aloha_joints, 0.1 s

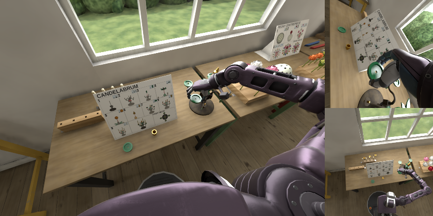R joints 86 76 -97 112 99 -46 -24, 446 -245 261, 0 0 -100, 60 80 0, 49, tips 12 8 104, 20 69 105, 5 70 105, -9 36 47, -18 35 42. Torso joints 786. Base. Camera 123 -18 696, 56 -11 -82, -19 -98 0
[1.507, 1.325, -1.697, 1.949, 1.727, -0.797, -0.411, 0.61, 0.012, 0.008, 0.104, 0.020, 0.069, 0.105, 0.005, 0.070, 0.105, -0.009, 0.036, 0.047, -0.018, 0.035, 0.042, 0.786, 0.000, 0.000, 0.000]

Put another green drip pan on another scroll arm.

[1.508, 1.325, -1.691, 1.935, 1.757, -0.809, -0.453, 0.42, 0.012, 0.019, 0.103, 0.020, 0.064, 0.104, 0.005, 0.064, 0.104, -0.009, 0.037, 0.047, -0.018, 0.035, 0.042, 0.786, 0.000, 0.000, 0.000]
